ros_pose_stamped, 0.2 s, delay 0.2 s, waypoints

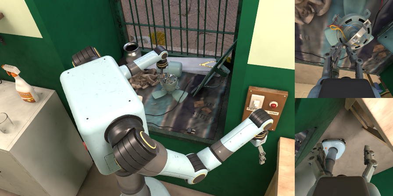R 516 -241 248, 0 0 -100, 0 -100 0, 104. L 442 457 137, 1 0 -100, 84 -54 1, 16. Camera -49 -677 1342, 21 65 -73, 90 -43 -12
right_pose: {position: {x: 0.5164, y: -0.2409, z: 0.2482}, orientation: {x: 1.000, y: 0.000, z: 0.000, w: 0.000}}
right_gripper: {position: 0.1040}
left_pose: {position: {x: 0.4419, y: 0.4571, z: 0.1370}, orientation: {x: 0.878, y: 0.479, z: 0.003, w: 0.002}}
left_gripper: {position: 0.0155}

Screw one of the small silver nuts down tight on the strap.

right_pose: {position: {x: 0.5165, y: -0.2411, z: 0.2483}, orientation: {x: 1.000, y: 0.000, z: 0.000, w: 0.000}}
left_pose: {position: {x: 0.4431, y: 0.4553, z: 0.1373}, orientation: {x: 0.827, y: 0.562, z: 0.003, w: 0.001}}
